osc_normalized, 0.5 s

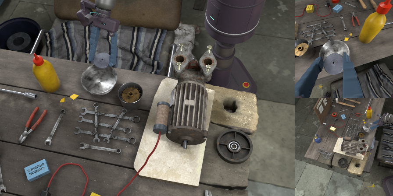R 815 209 547, 48 43 -77, 73 -68 9, 77. Camera 856 1113 1656, -14 -49 -86, -94 35 -4

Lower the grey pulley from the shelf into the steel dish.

[0.201, 0.221, -0.177, 0.003, 0.001, -0.014, -0.11]
